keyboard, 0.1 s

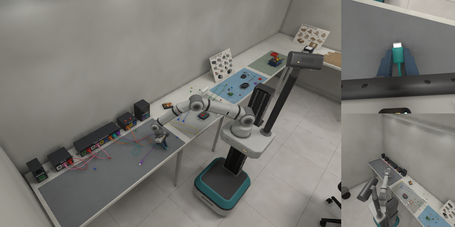R 34 1404 1168, 38 91 -18, -43 0 -90, 19. Base. Camera 1419, 4 66 75, 100 -6 0

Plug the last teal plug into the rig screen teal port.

> r14 w1 e2 x18
